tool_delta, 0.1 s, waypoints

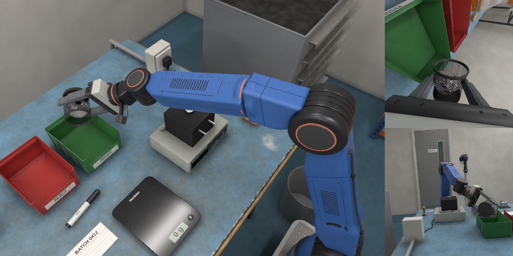R -387 750 675, -90 42 8, -43 -89 -18, 78. Camera 893, 0 78 62, 100 0 0

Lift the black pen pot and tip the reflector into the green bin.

R515496504499500467490
